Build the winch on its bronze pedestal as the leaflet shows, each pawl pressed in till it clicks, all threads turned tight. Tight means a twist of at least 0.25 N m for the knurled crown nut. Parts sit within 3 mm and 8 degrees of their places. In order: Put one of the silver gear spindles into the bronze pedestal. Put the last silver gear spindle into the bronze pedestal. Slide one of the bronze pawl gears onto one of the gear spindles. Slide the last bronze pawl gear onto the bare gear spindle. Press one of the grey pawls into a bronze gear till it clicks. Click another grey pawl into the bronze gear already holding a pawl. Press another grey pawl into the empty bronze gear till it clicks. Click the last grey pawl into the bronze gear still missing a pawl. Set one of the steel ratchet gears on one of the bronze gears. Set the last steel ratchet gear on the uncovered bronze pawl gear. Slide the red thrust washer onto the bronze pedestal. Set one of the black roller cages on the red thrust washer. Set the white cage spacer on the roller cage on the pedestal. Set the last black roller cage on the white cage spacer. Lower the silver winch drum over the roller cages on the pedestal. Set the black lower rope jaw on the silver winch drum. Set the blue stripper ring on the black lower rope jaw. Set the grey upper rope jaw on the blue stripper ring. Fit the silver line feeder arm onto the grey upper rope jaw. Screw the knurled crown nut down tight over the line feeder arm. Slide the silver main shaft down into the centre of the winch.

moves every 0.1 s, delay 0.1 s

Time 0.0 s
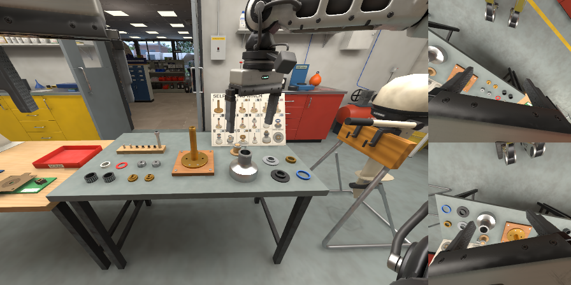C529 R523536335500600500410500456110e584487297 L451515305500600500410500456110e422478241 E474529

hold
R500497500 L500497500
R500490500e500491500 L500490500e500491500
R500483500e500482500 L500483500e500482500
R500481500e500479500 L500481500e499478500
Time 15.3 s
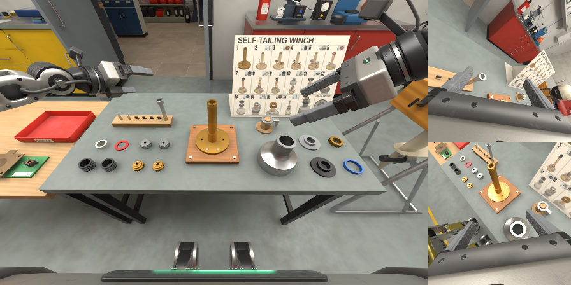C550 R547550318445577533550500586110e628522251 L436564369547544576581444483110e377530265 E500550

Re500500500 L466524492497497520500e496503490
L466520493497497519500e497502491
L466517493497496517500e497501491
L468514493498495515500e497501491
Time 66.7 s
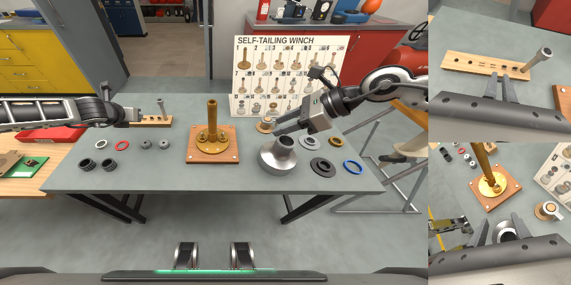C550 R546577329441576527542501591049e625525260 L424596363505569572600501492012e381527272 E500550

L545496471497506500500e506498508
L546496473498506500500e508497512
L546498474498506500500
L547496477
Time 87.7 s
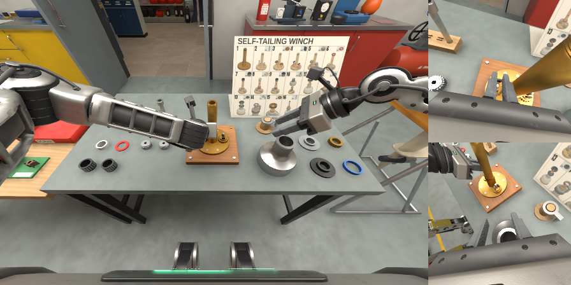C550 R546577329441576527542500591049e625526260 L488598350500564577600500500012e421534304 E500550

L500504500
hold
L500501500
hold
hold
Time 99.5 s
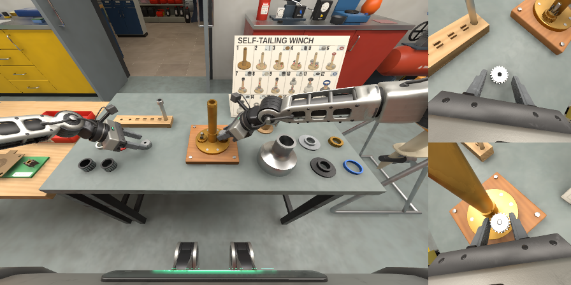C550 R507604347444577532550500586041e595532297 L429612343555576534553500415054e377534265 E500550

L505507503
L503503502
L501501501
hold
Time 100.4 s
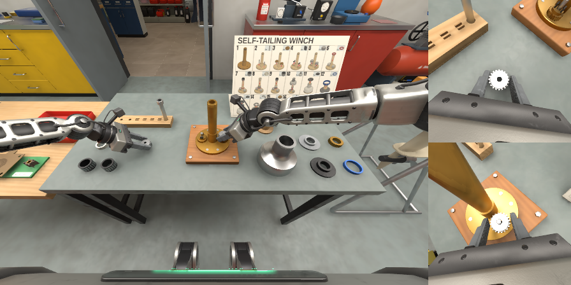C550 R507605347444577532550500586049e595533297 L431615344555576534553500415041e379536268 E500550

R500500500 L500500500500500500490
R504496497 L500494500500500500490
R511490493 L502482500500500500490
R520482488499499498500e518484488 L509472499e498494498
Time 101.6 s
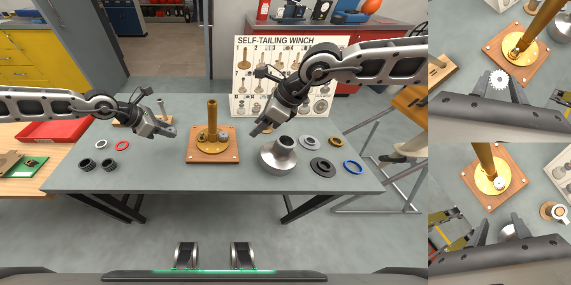C550 R535578329474595514541498591049e609512282 L468593342554577534553501415041e387522280 E500550

R543489491492495484500 L552493509
R543497495493496485500 L544498511
R539504497493497486500 L532504509
R529509498495498489500 L518508506
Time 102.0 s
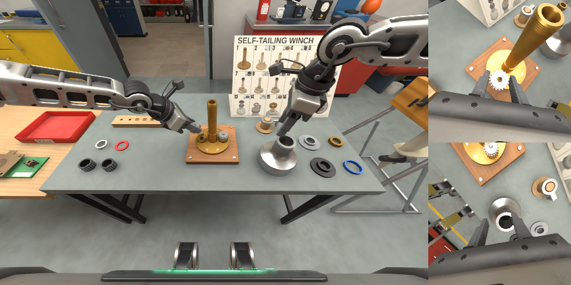C550 R551575326492600504536499593049e611509279 L485592345554577534553500415041e398520291 E500550

R517514499497499494500 L507510503
R509514499499499498500 L501509501
R504510500 L500506500
R501506500 L500503500
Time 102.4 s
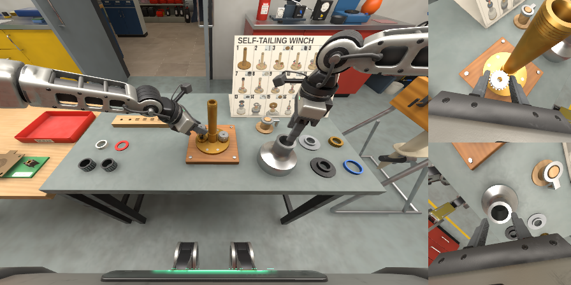C550 R558581326500600500534500594049e611511279 L489596346555576534553500415041e403522294 E500550

R500504500 L499502500
hold
hold
hold
L501504500
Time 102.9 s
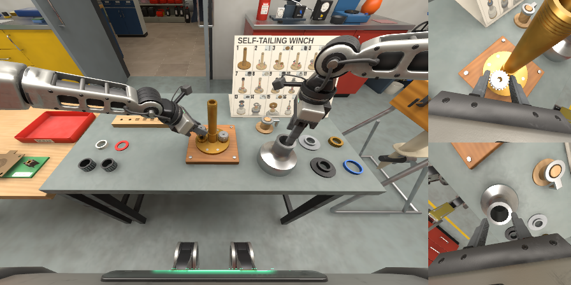C550 R558582326500600500534500594049e612512279 L489597346555576534553500415041e403523295 E500550

L501508500
L500510500
L500509500e503502502
Re499497500 L500507500
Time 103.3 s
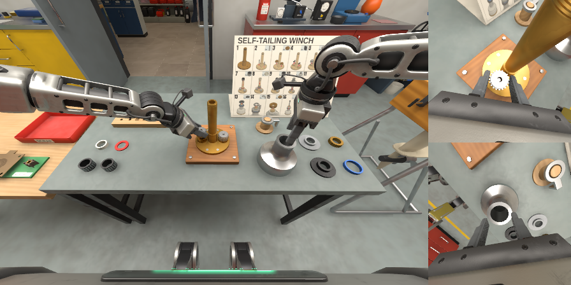C550 R558582326500600500534500594049e612512279 L489600346555576534553500415041e403525295 E500550

R500500500 L500506500
L500507500
R500501500 L500508500
L500507500
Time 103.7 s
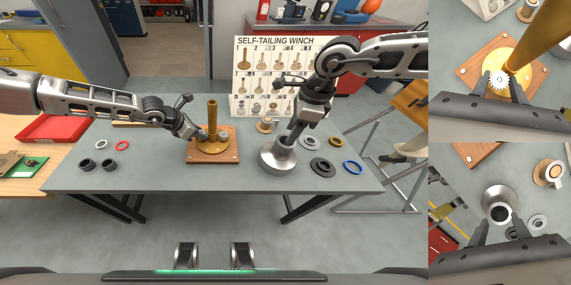C550 R558582326500600500534500594049e611511279 L489603347555576534553500415041e404526296 E500550

L500506500
L500503500
hold
hold
L500502500500500500510
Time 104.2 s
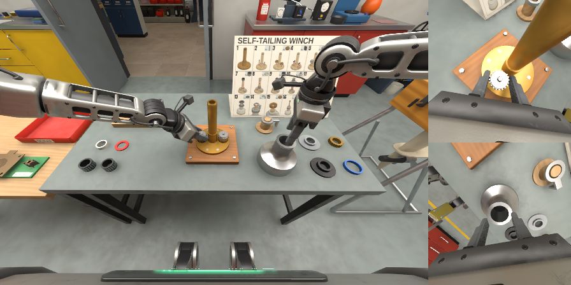C550 R558582326500600500534500594049e611511280 L489605347555576534553500415041e405527296 E500550

L500502500500500500508
hold
L500500500
L496495497
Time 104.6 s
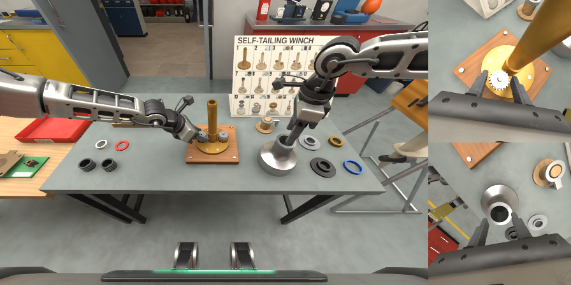C550 R558582326500600500534500594049e611511280 L489606347555576534553500415049e405528296 E500550

L489487494
L479483492
L466485491500498499500
L457491492501497498500
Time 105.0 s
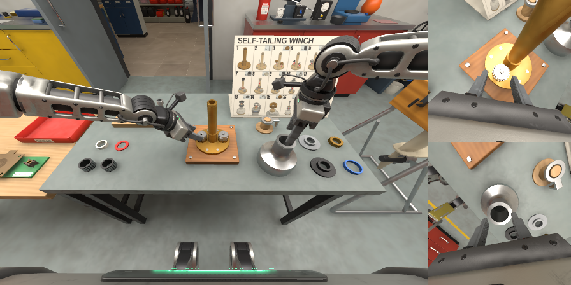C550 R558582326500600500534500594049e611511280 L482600344555576535553500415049e399525293 E500550

L451498493501497498500e463507463
L449503494501497499500
L447504495501496499500
L448504495501496498500
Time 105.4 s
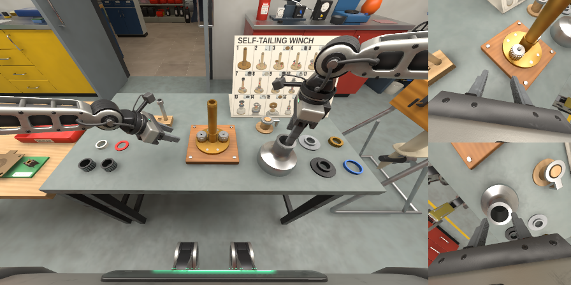C550 R558582326500600500534500594049e611511279 L460599341555574539558500418049e384526277 E500550

L448504495502496498500
L447503496502496498500
L447503496501497499500
L447504496501497499500
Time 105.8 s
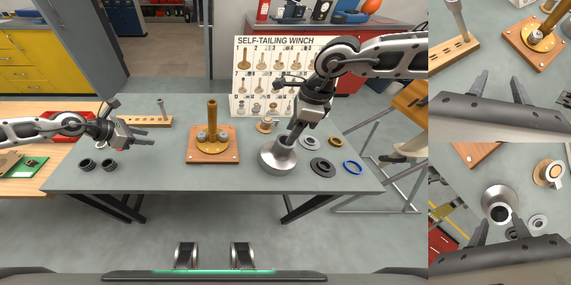C550 R558582326500600500534500594049e611511280 L437601339554571544563500422049e375531260 E500550

L448504496502496498500
L448504495502496498500
L448503495502496499500
L451504496501497499500
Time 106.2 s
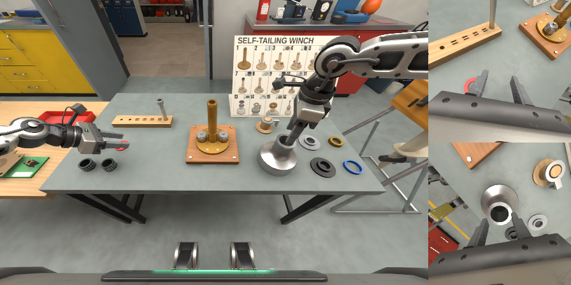C550 R558582326500600500534500594049e611511280 L414602336554569549567500426049e371533247 E500550

L456505497501497498500
L469509500501497499500
L484514503
L496515504
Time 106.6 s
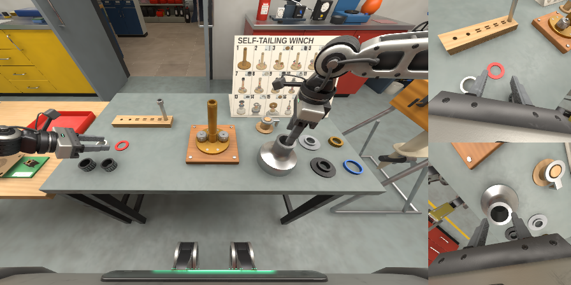C550 R558582326500600500534500594049e611511280 L398605336553567552571500429049e371533243 E500550

L501512504500500500500
L501507502
L501504501
L501502501
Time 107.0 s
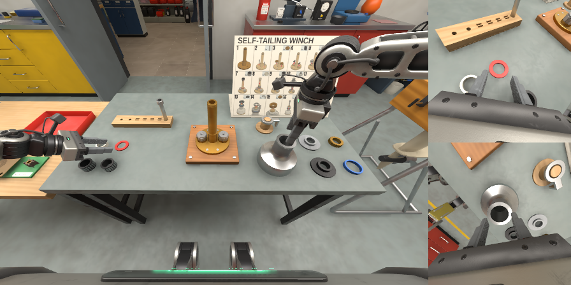C550 R558582326500600500534500594049e611511279 L398610337553567552571500429049e371535247 E500550

hold
hold
hold
L503502503500500500517
L505504506
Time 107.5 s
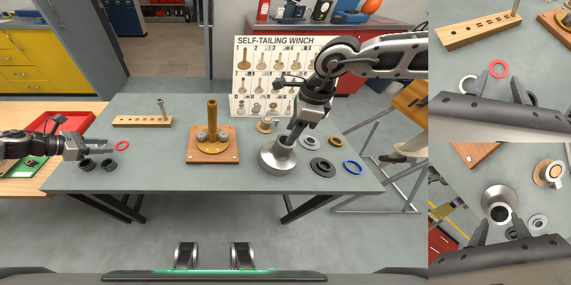C550 R558582326500600500534500594049e611511280 L398610337553567552571500429050e371535247 E500550

L506506508e502500511
L507506508
L508506509
L509508509
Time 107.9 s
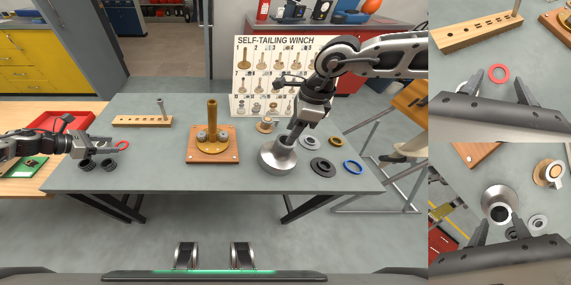C550 R558582326500600500534500594049e611511279 L401613341553567552570500429066e372535251 E500550

L508507509
L507506507
L505504505
L503503503
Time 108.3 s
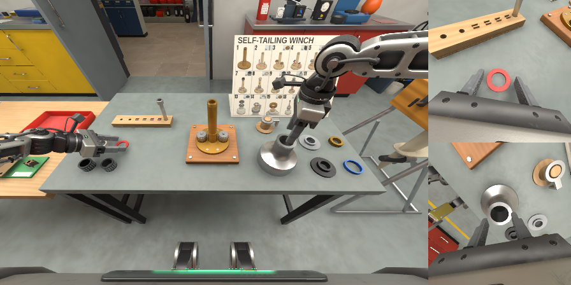C550 R558582326500600500534500594049e611511279 L404615344553567552570500429066e374537256 E500550

hold
hold
hold
L500500500500500500484
hold
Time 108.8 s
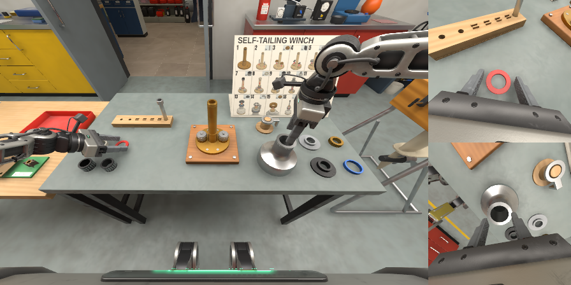C550 R558582326500600500534500594049e611511279 L405616345553567552571500429066e374538257 E500550

hold
hold
L501493500
L501482500
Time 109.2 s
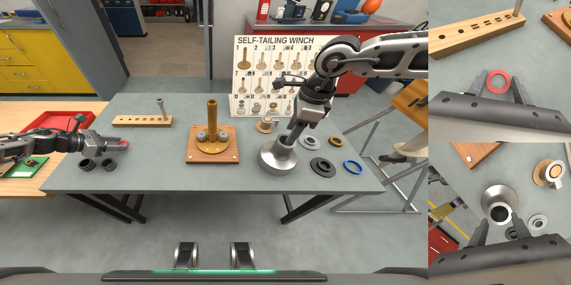C550 R558582326500600500534500594049e611511279 L405616345553567552571500429052e374538257 E500550

L508470500
L519462500
L531461501
L541465501
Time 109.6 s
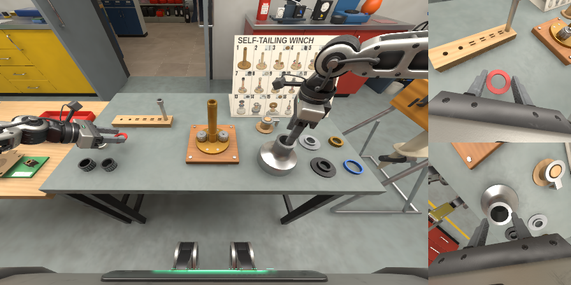C550 R558582326500600500534500594049e611511279 L411602345552567552571500429052e373533253 E500550

L545469501
Re500499500 L547471501e503486510
L547470501e504486513
L547470501e505489515
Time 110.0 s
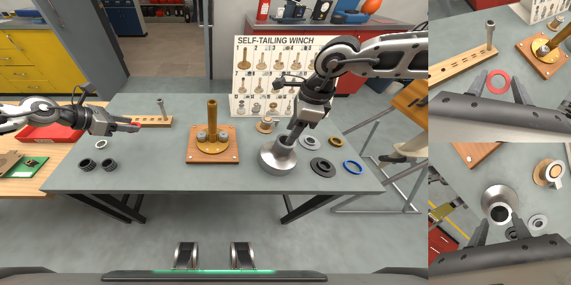C550 R558582326500600500534500594049e611511280 L430589345552567552570500429052e373528254 E500550

L546471501e507488518
L546470501e511483523
L547470501e513479524
L547470501
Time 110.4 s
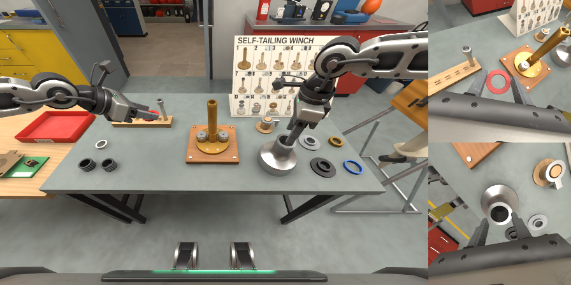C550 R558582326500600500534500594049e611511280 L451575346552567552570500429052e376522262 E500550

L547472501
L548473501
L550477501
L551481501e531479530
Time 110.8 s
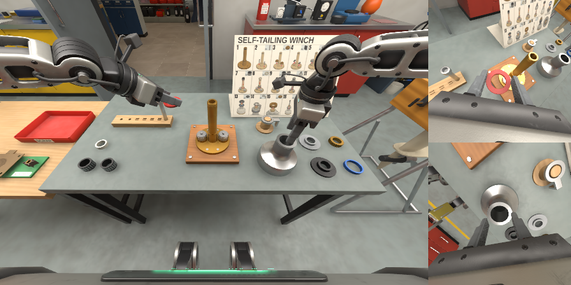C550 R558582326500600500534500594049e611511279 L472563346552567552571500429052e384512274 E500550

L551485501e533481529
L550488501e536485528
L541497501e532492523
L528506500
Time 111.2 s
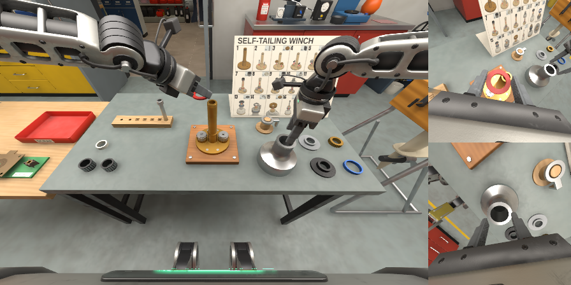C550 R558583326500600500534500594049e611511280 L495558347552567552571500429052e402504289 E500550

L514511500
L505510500
L500507500
L500505500
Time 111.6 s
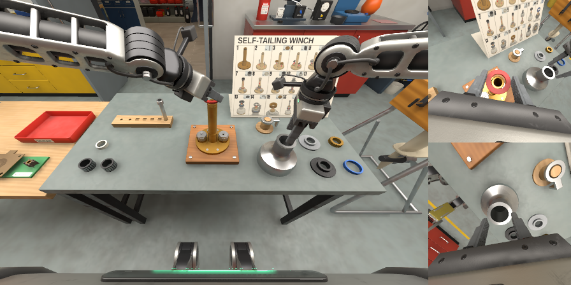C550 R558582326500600500534500594049e611511279 L499561347552567552571500429052e406506292 E500550

L499503500
hold
L500500500
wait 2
L500504500
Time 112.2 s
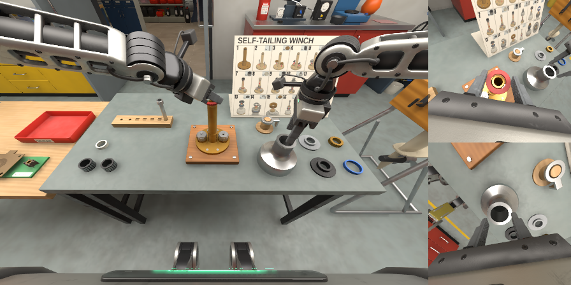C550 R558582326500600500534500594049e611511279 L499562347552567552571500429052e405507293 E500550

L501509500
L501519500
L500528500
L500536500e501521507
